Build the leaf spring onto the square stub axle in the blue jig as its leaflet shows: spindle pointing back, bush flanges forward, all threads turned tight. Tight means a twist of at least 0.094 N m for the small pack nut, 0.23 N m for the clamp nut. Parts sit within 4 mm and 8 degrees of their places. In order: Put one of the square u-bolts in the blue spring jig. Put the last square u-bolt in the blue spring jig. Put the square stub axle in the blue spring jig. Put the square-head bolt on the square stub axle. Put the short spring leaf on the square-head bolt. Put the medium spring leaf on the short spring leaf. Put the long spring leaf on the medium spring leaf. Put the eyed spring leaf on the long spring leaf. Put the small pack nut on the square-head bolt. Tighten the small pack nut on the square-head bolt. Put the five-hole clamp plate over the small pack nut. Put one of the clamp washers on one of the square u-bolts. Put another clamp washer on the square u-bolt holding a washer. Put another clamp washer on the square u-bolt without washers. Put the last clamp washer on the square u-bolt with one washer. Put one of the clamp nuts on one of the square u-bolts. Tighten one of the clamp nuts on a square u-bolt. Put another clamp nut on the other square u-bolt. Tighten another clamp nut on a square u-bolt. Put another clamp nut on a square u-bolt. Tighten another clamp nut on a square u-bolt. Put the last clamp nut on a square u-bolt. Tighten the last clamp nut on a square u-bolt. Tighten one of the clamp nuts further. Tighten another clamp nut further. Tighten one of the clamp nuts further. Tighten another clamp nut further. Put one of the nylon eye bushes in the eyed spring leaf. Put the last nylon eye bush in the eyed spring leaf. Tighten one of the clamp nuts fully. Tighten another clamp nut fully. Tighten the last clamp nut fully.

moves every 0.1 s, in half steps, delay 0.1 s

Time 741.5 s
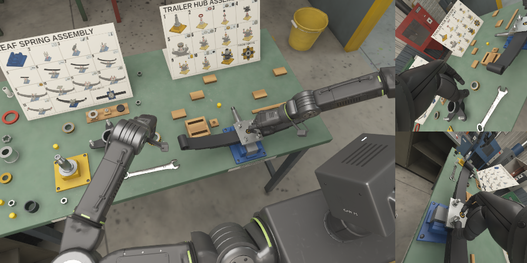C561 R561718369492600500400492504013t514521590i514558592m505537562r491534556l482533550e652638364 L471689349500600501487501401006t512474604i513448605m505464563r492466556l482467550e447654255

hold
hold
R503512499e507520504
R503524497e510540507
R503530497499500502500e510548507
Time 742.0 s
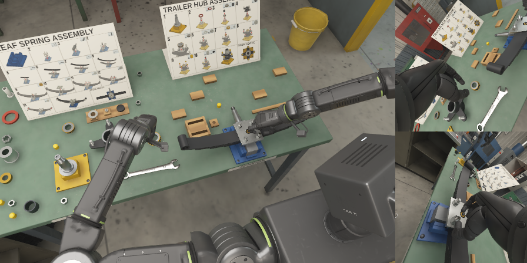C561 R561719369493600500400493504013t514521590i514558592m505537562r491534556l482533550e652639365 L471689349500600501487501401006t512474604i513448605m505464563r492466556l482467550e447654255

R504528499e511540506
R503518499e505524504
Re501512503
hold
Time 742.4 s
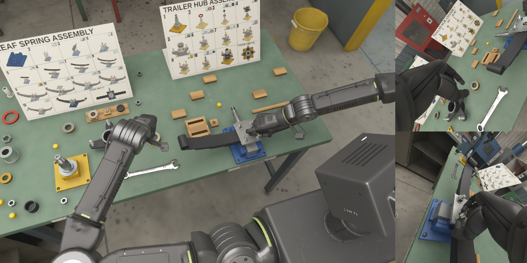C561 R561723369492600500400492504013t514521590i514558592m505537562r491534556l482533550e653646366 L471689349500600501487501401006t512474604i513448605m505464563r492466556l482467550e447654255

R503500497502500501500m500500501
hold
Rt500502500i500497500
Rt501505500i501495500
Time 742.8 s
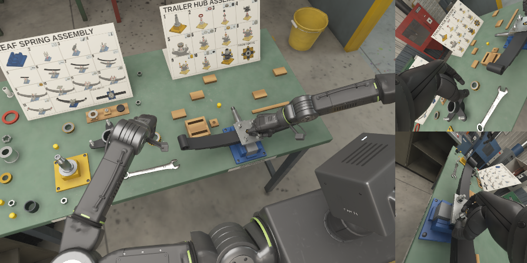C561 R561724369492600501400492504013t514521590i514558592m505537562r491534556l482533550e654647366 L471689349500600501487501401006t512474604i513448605m505464563r492466556l482467550e447654255

Ri501495500
Ri501495500
Ri500495500
Rt500501500i500500499
Rt500502499i501494497
